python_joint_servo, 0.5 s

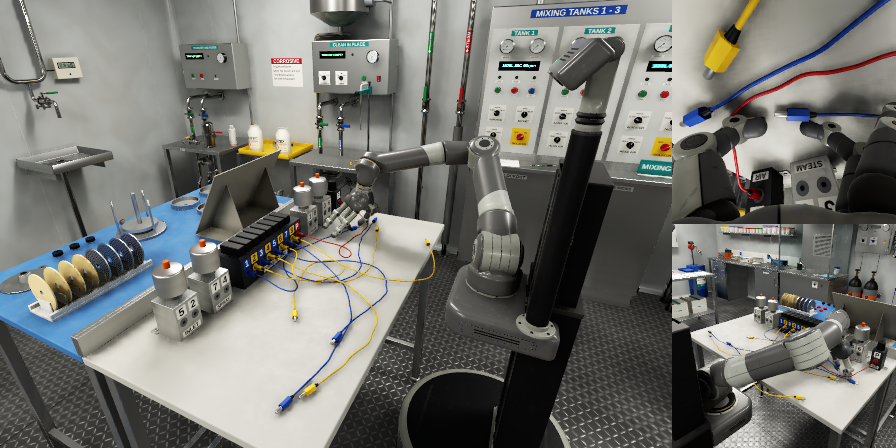R joints 78 58 86 104 -92 79 -60, 611 -223 7, 25 -8 -96, 46 89 5, 40, tips 0 -33 158, 30 124 157, 0 30 160, -30 124 157. Torso joints 599. Base. Camera 48 1048 668, 41 -81 -42, -90 -45 -2
arm.servo_j([1.365, 1.010, 1.498, 1.817, -1.610, 1.387, -1.048])
arm.gripper.move(0.040)
arm.move_thumb(0.000, -0.033, 0.158)
arm.move_index(0.030, 0.124, 0.157)
arm.move_middle(0.000, 0.030, 0.160)
arm.move_ring(-0.030, 0.124, 0.157)
torso.move(0.599)
base.move(0.000, 0.000, 0.000)

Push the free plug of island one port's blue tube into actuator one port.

arm.servo_j([1.383, 0.991, 1.510, 1.870, -1.648, 1.395, -0.875])
arm.move_index(0.030, 0.125, 0.157)
